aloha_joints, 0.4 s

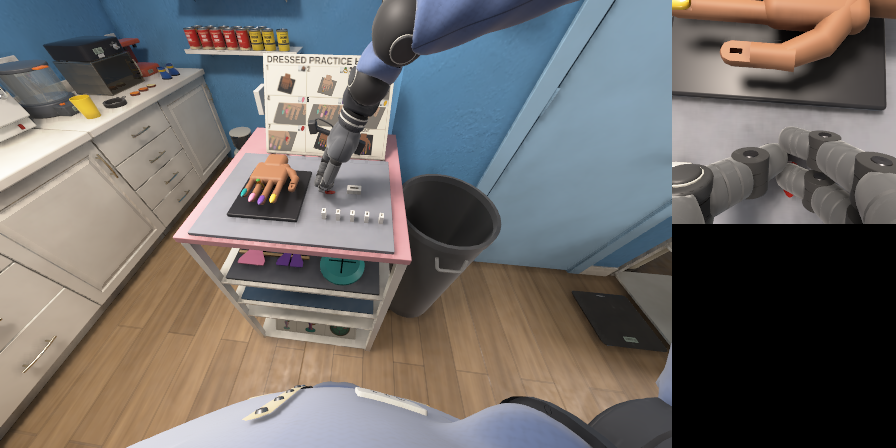R joints 131 27 -121 123 -39 20 -165, 623 49 50, 3 37 -93, 100 -7 0, 0, tips 0 -9 176, 15 5 177, -15 5 178. Torso joints 476. Camera 134 -1 430, 67 2 -74, 3 -100 0
[2.280, 0.475, -2.109, 2.145, -0.683, 0.353, -2.881, 0.00, 0.000, -0.009, 0.176, 0.015, 0.005, 0.177, -0.015, 0.005, 0.178, 0.476]

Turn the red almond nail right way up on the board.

[2.279, 0.476, -2.123, 2.150, -0.662, 0.338, -2.892, 0.00, 0.000, -0.008, 0.176, 0.015, 0.004, 0.177, -0.015, 0.004, 0.177, 0.477]
